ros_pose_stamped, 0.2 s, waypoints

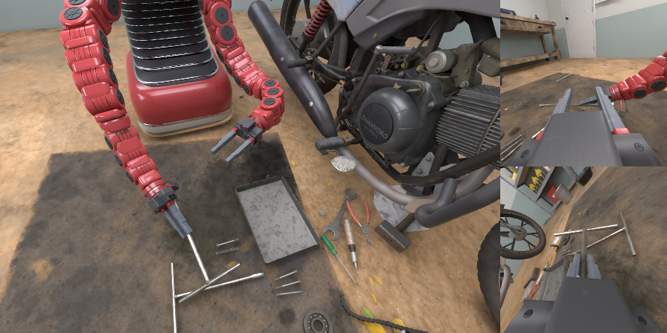R 795 -124 117, 87 35 -36, -5 -65 -76, 13. L 686 28 287, 50 -86 -9, -87 -50 0, 45. Camera 1141 -83 794, -59 26 -77, 35 93 4
right_pose: {position: {x: 0.7953, y: -0.1239, z: 0.1174}, orientation: {x: -0.792, y: 0.226, z: -0.446, w: 0.349}}
right_gripper: {position: 0.0131}
left_pose: {position: {x: 0.6863, y: 0.0278, z: 0.2874}, orientation: {x: 0.639, y: -0.368, z: 0.585, w: 0.338}}
left_gripper: {position: 0.0450}

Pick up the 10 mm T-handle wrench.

right_pose: {position: {x: 0.7949, y: -0.1248, z: 0.1091}, orientation: {x: -0.790, y: 0.225, z: -0.450, w: 0.351}}
right_gripper: {position: 0.0000}
left_pose: {position: {x: 0.6863, y: 0.0276, z: 0.2876}, orientation: {x: 0.638, y: -0.368, z: 0.585, w: 0.338}}
